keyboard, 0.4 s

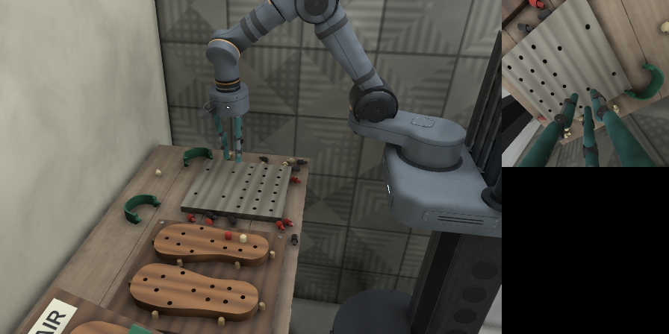R -47 581 982, 6 100 3, -100 6 2, 30. Camera 648, 0 54 84, 100 0 0

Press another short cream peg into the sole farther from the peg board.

> a11 f14 w84 k2 q6 j2
